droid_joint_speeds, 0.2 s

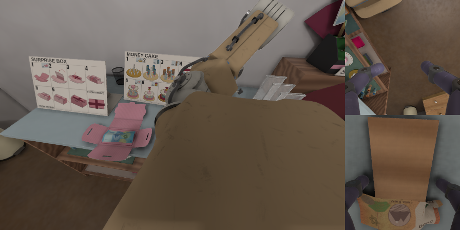R joints 54 135 -127 86 -26 29 -37, -163 -671 850, 0 0 -100, 6 100 0, 98, tips 0 -58 146, 0 57 146. L joints 140 11 -111 101 -70 39 69, 370 123 1086, 9 0 -100, 34 94 3, 53, tips 0 35 146, 0 -34 146. Torso joints 476. Base. Head -80 46. Camera 34 -82 1346, 12 -68 -73, -98 -18 0

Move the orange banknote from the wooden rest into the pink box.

[0.00, 0.00, 0.00, 0.00, 0.00, 0.00, 0.00, 0.29, 0.000, 0.025, 0.000, 0.000, -0.033, 0.000, 0.00, 0.00, 0.00, 0.00, 0.00, 0.00, 0.00, 0.58, 0.000, 0.000, 0.000, 0.000, 0.000, 0.000, 0.000, 0.000, 0.000, 0.00, 0.00, 0.00]
